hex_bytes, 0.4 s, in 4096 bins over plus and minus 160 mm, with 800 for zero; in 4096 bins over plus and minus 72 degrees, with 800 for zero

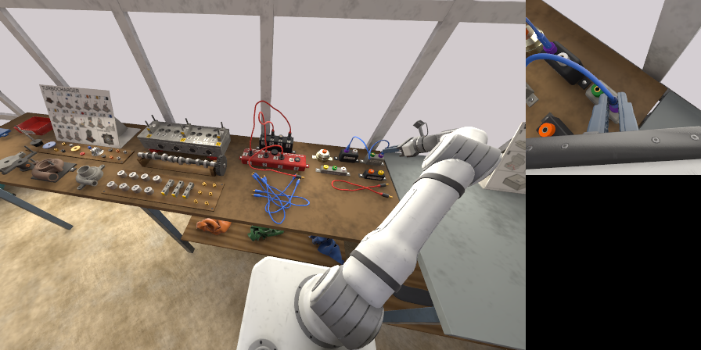R 602 572 639, -41 72 56, 81 0 58, 11. Base. Head 10 50. Camera 672, 0 77 64, 100 0 0

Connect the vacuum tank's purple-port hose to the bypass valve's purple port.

7C37E885A8097C1805FF3800800800800800
